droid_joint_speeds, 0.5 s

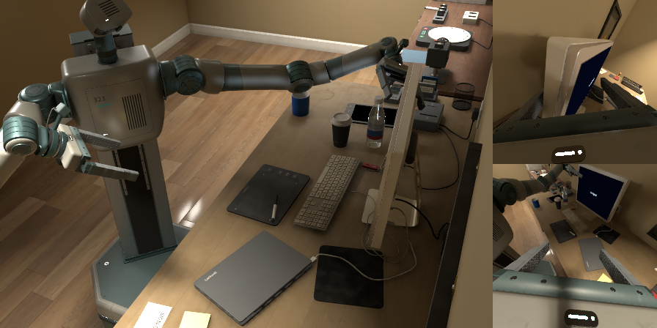R joints 80 31 -41 99 -62 89 -21, 543 -35 457, -19 78 -60, 98 16 -10, 128. L joints -9 73 68 42 -75 94 -44, 395 902 329, 92 -28 -29, -13 -88 45, 128. Torso joints 648. Camera 1663 -55 1199, -77 24 -59, 33 94 -6

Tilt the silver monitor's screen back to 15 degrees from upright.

[0.00, 0.00, 0.00, 0.00, 0.00, 0.00, 0.00, 0.00, -0.10, -0.07, 0.13, 0.15, 0.02, 0.11, 0.48, 0.00, 0.000]
